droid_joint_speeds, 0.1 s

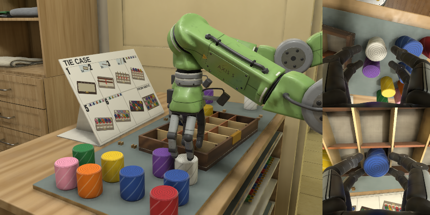R joints -10 5 51 48 132 132 58, 555 -111 78, 0 0 -100, 11 99 0, 50, tips 19 -33 146, 18 33 146, -18 33 146, -18 -33 146. L joints -7 -28 64 80 113 156 39, 418 159 99, 0 0 -100, -16 99 0, 56, tips 18 36 146, 18 -36 146, -18 -36 146, -18 36 146. Torso joints 811. Base. Camera 129 771 386, 49 -83 -27, -86 -51 0

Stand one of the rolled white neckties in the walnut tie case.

[0.04, -0.01, 0.32, -0.10, -0.26, 0.37, -0.29, 0.60, 0.000, 0.000, 0.000, 0.000, 0.000, 0.000, 0.000, 0.000, 0.000, 0.000, 0.000, 0.000, 0.00, 0.00, 0.00, 0.00, 0.00, 0.00, 0.00, 0.55, 0.000, 0.000, 0.000, 0.000, 0.000, 0.000, 0.000, 0.000, 0.000, 0.000, 0.000, 0.000, 0.000, 0.000, 0.000, 0.00]
